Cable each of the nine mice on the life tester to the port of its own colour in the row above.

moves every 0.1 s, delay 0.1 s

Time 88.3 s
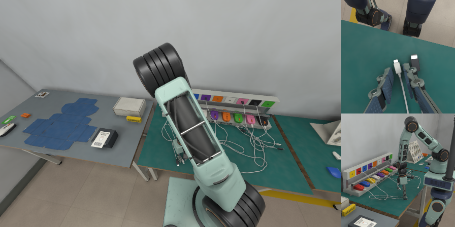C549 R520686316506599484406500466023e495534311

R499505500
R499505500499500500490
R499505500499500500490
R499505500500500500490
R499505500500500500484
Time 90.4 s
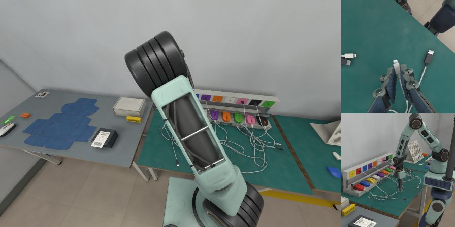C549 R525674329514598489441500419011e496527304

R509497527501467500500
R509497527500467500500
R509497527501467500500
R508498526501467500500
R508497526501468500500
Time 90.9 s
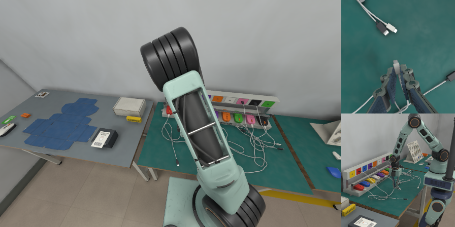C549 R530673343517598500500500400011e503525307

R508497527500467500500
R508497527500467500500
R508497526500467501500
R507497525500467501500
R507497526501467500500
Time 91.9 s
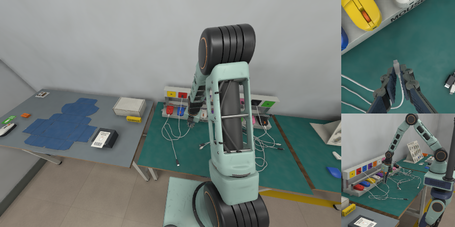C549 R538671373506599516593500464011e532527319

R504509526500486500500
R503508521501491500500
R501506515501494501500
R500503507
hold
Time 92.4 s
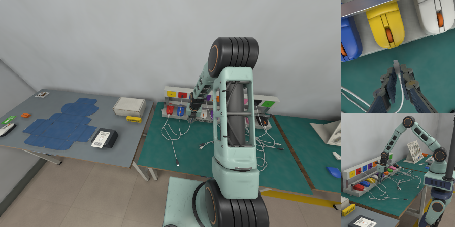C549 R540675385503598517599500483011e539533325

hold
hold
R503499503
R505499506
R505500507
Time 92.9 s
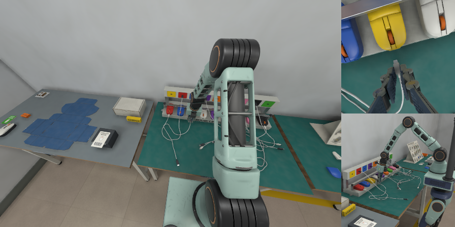C549 R541675386503598518599500483011e540533325

R504500508
R503500508
R502500507
R501500508
R501500508501500499500
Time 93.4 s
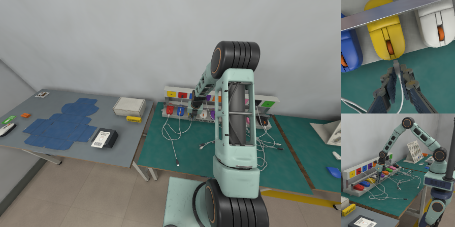C549 R543675390503598517599500483011e541535326

R501500510502500499500
R502500513
R503500515503500500500
R503500516504500500500
R503500514
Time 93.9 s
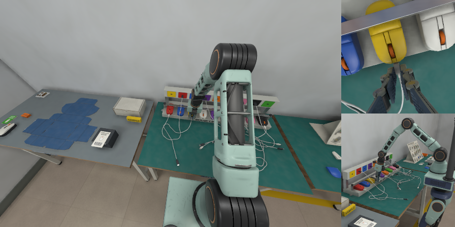C549 R543675392503599517599500483011e541536328

R502500513
R502500509
R501500505502500500500
R500500501501500500500
R500500498500500500500
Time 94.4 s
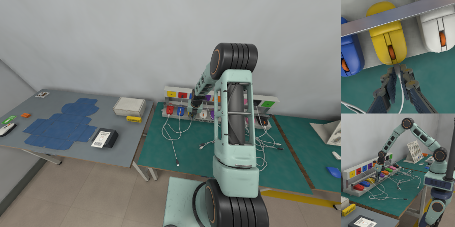C549 R543675391503598517599500484011e541536327

R500500497
hold
hold
R500500497499500500511
hold
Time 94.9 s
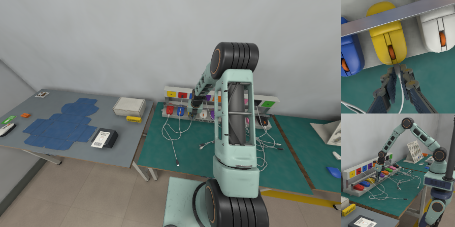C549 R543675391503598518599500484011e541535326

hold
hold
R499497499
R499491498
R498484495500498500505
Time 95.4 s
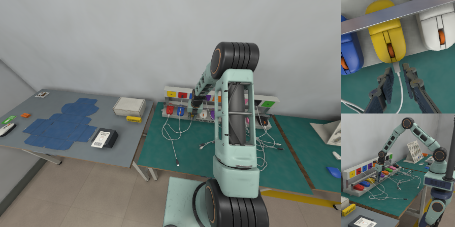C549 R543674390503598517599500484022e541534325

R497478490500493500500
R494481484500485500500
R490491480500476500500
R488500478500470500500
R488502477500468500500
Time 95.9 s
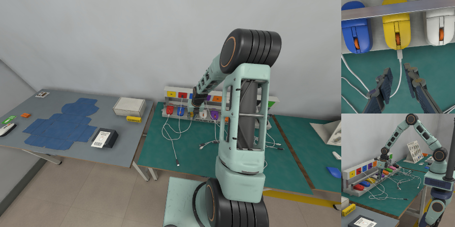C549 R538667381497598517598500517027e546526318

R488501475500467500500
R488501474500467500500
R488502475500467501500
R488502475500467501500
R488502474499467500500
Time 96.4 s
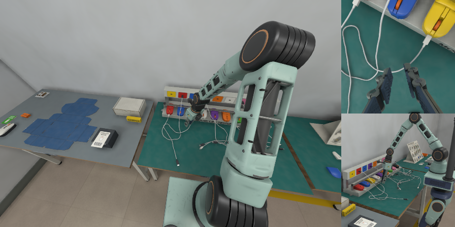C549 R533667369488598514574499567027e557525314

R488502474500468500500
R489502475500468500500
R490502474499467500500
R489502474499468500500
R489502474500468501500
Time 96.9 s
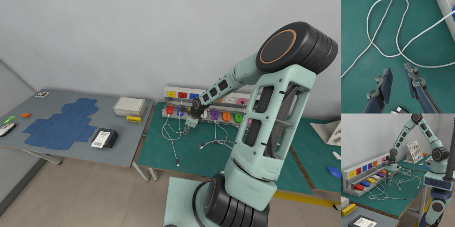C549 R526668355484599504521500598027e565526312

R490502474500468501500
R491502474500468500500
R491502475500468500500
R490502474500467500500
R491502474499468500500
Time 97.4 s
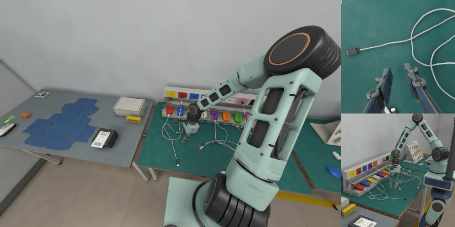C549 R521669341484599494460499592027e568528312

R491502475499468500500
R491502475500468500500
R491502475500468500500
R491502474500468500500
R492502475500468500500e495505508
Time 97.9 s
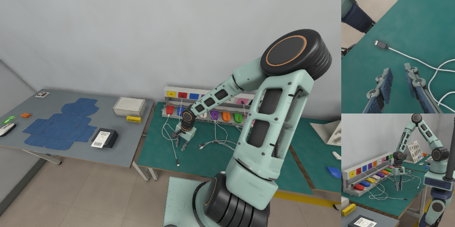C549 R515671325492599485412500547027e566529315

R492504476500467500500
R493508479500468500500
R494513481500469500500
R496517485500472500500
R497517490500478500500
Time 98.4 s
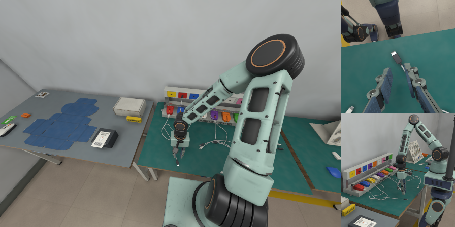C549 R512675315501599483400500495027e560535323

R498513495500486500500
R500508497500492500500
hold
hold
hold
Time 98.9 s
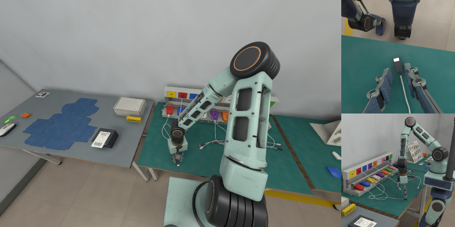C549 R512680313504599484403500475027e557538326

R500505501500501500500
R500509502500502500500
R499512502
R500512501
R500511500
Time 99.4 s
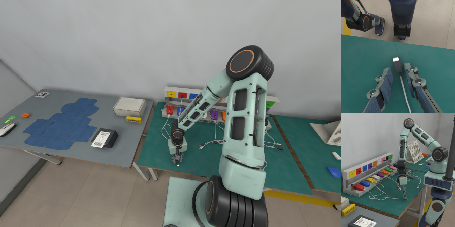C549 R512685313504599483403500477027e555542329

R500509500
R500505500
R500502500
R500502500500500500490
R500502500499500500490
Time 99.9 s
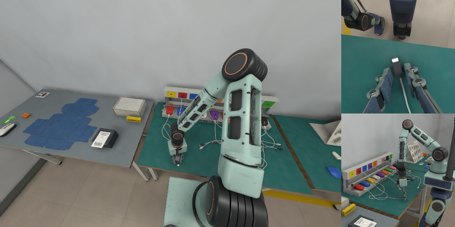C549 R512687313504599484403500477027e554543330

R500502500499500500490
R500502500500500500490
R500502500500500500492
R499502500500500501492
R499502500500500501492
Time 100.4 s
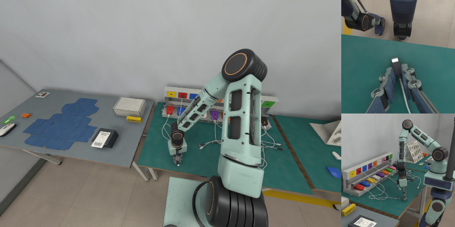C549 R512687313504599483403500477015e554543330

R499502500500500500492
hold
hold
R500495500
R499487501500501500500
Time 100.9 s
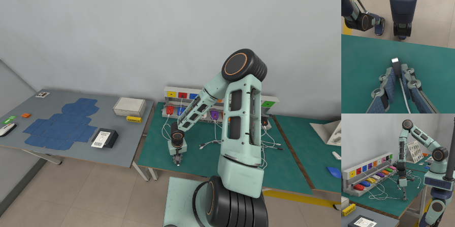C549 R512687313504599483403500477015e554543329

R500476502500504500500e514484485
R499468506499508500500
R498471514499518500500
R496478521498527500500
R495484524498532501500
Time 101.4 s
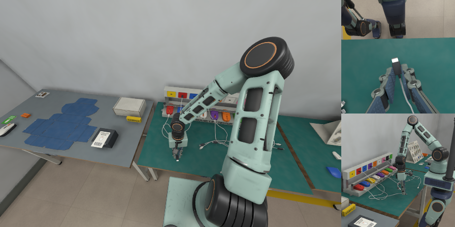C549 R511673319500598482400500502015e562534321

R495485527499533501500
R495486527499533500500
R495486526499532500500
R496486527499533501500
R496486526499532501500
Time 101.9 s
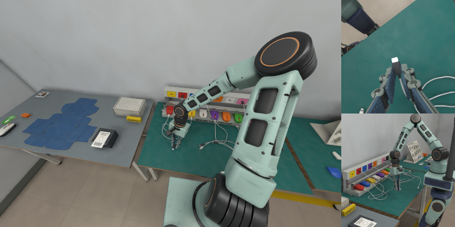C549 R508665333488598484420500561015e566530316

R496486526499532501500
R496486527499533501500
R497486527499533502500
R497486527500533502500
R497487527500532501500
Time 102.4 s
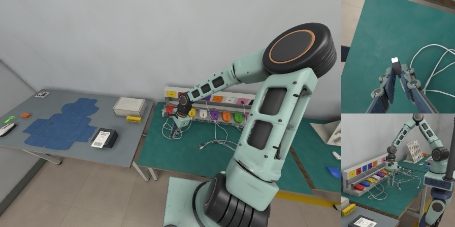C549 R506656349477597495477500597015e565525311

R496487528500533501500
R496488528500532501500
R496489530500532501500
R496490532500532500500
R495491534501532500500
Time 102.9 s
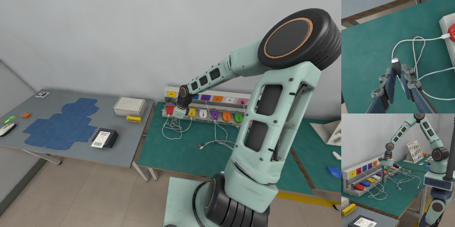C549 R504650366477597509537500593015e556520309

R495492536501533500500
R495494538500533500500
R494495539500533500500
R493496540501533500500
R493496541501533500500
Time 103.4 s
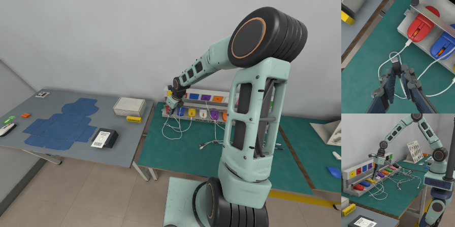C549 R501647385485597520581500559015e540520312

R494497540500532500500
R495497540500533499500
R495498540501532499500
R497499537501526500500
R500501533501520500500
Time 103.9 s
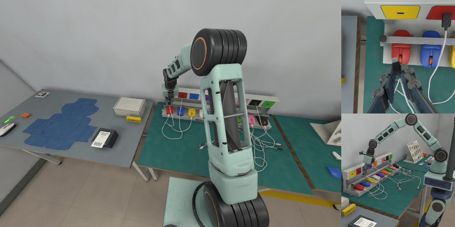C549 R498645407499597525600500505015e523529320

R503502531501516500500
R503503529501513500500
R503504522500509500500
R503503515500505500500
R502501508501502500500
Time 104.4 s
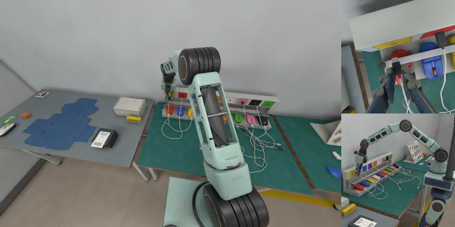C549 R500647420504597525599500484015e518540327

hold
hold
hold
R501500504498500500500
R503500507496500501500
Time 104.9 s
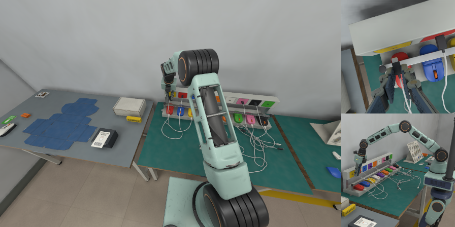C549 R500647421504597525599500484015e518541328

R504501509496500501500
R504500509
R502500508
R501500507
R501500508
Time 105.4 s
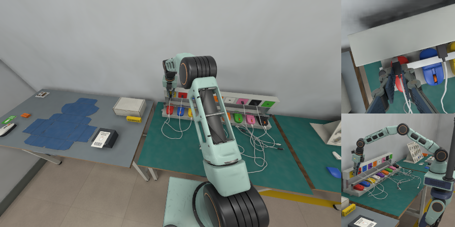C549 R501647425503598521599500484015e520546332

R502500509
R502500511502500500500
R503500514
R503500516503500500500
R504500518504500500500
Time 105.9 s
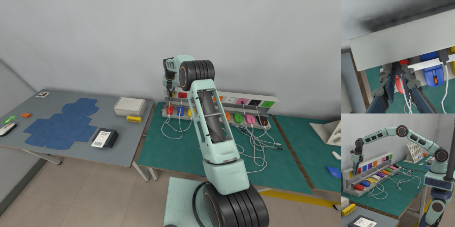C549 R502647428504598520599500484015e520551335

hold
hold
R502500511
R502500507503501500500
R501500503
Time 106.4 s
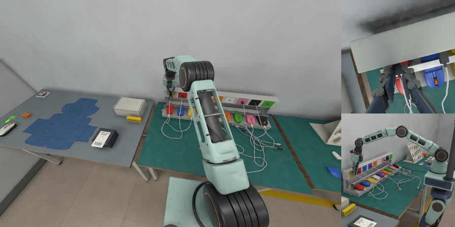C549 R502647428503598520599500484015e520550334

R501500500502500500500
R501500500
R501500500
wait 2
R501500502
R501500505
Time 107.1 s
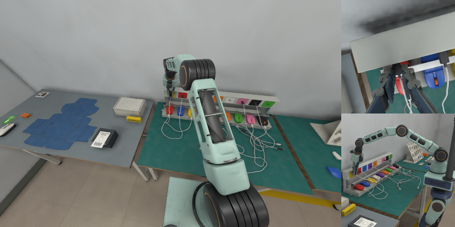C549 R502647427503598520599500484015e520549333

R502500508502501500500
R502500510
R503500513504500499500
R503500515
hold
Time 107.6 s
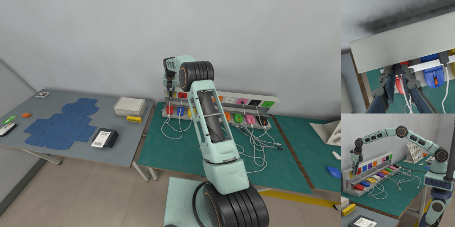C549 R502647429504598520599500484015e520551335

hold
R503501513
R502501510504500500500
R502501507
R501501503502501500500
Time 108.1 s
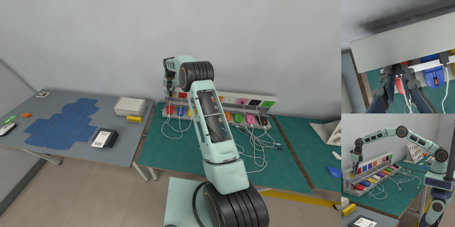C549 R502647428503598520599500484015e520550334

R501501501
R501501499
R501500498501500500500
hold
hold
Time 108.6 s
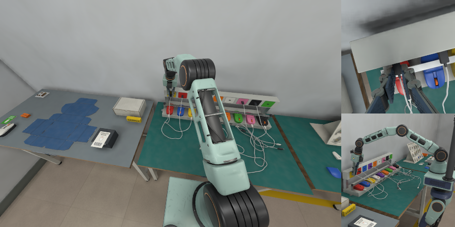C549 R502647427503598521599500484015e520548332

R500500498500501500511
hold
hold
hold
R500497500
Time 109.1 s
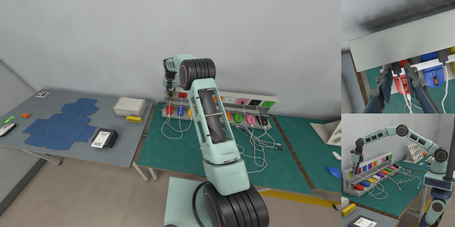C549 R502647427503598521599500483026e520548332

R500491498
R501484492500497500497e506485493
R503481483500493500500e511474487
R507484472500488500500e516466481
R512494462500481500500
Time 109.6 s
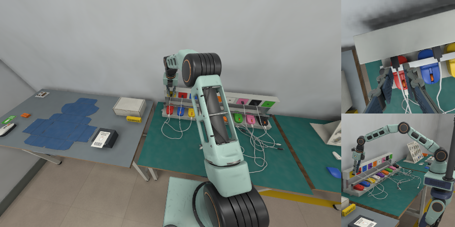C549 R503640422502598522600500490023e524537327

R516500455500477500500
R517502453499476500500
R517504453499474500500
R519506453499473500500
R522509454499472500500
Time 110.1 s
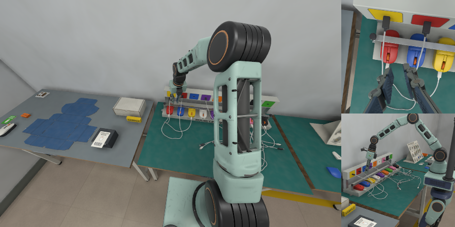C549 R512641397493598521594500535023e540521313

R524513455499470500500
R526517457499469499500
R529521459498467499500
R531524460498466499500
R532525463499466500500
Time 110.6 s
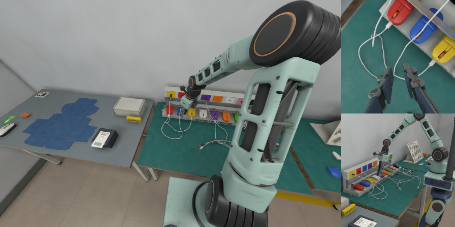C549 R526649373484598512559499581023e559519306

R531525462499466500500
R532524463500466499500
R533525462500466498500
R532525462500466499500
R531526463499467499500
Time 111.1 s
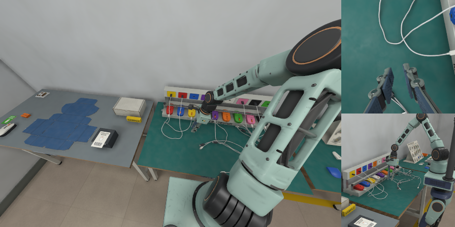C549 R543663352482598501499499600023e578525303

R527525469500471499500
R521525475500474499500
R515524482500478499500
R510522487500483499500
R505516492500489499500
